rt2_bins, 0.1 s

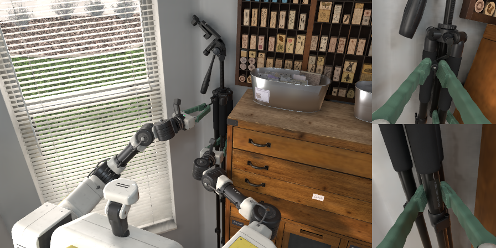R 861 -57 1290, 100 -5 -6, -4 -100 4, 20. L 824 17 1480, 94 -35 0, -35 -94 1, 11. Camera -437 -517 2240, 76 38 -52, 43 -90 -4

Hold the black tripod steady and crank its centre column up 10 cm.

0 128 128 128 128 128 128 254 125 120 129 128 128 128 236
